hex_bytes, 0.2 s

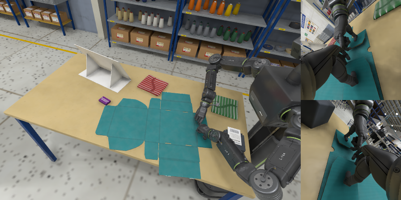R 397 891 668, -8 98 -17, -44 -18 -88, 25, tips 11 12 90, 13 63 91, 5 36 62, -8 34 56, -18 33 50. L 392 891 584, -6 98 17, 31 18 -93, 25, tips 11 -12 90, 14 -61 91, 5 -37 62, -8 -34 56, -18 -33 50. Base. Camera 906, 5 72 69, 100 -7 0

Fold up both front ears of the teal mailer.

7FD8028028008008009F18008008008008337F78008008008008008008008008007FC7FF8028008008009D480F8048008027D27F9800800800800800800800800800800800800
